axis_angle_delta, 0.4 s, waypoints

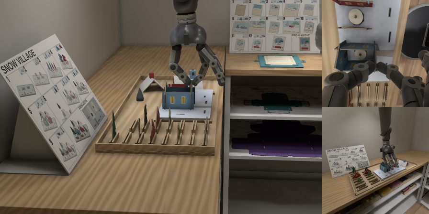R 544 -28 112, -7 1 -100, -100 6 7, 1, tips 0 -12 175, 30 94 176, 0 12 178, -30 95 176. Base. Camera 524 1552 531, 7 -95 -31, -100 -7 -2

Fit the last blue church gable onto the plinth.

position: 0.0 0.0 0.0; gripper: 1.3; thumb: 0.0 -0.7 0.1; index: 0.0 1.9 -1.0; middle: 0.0 0.5 0.0; ring: 0.0 2.1 -1.2
base: 0.0 0.0 0.0
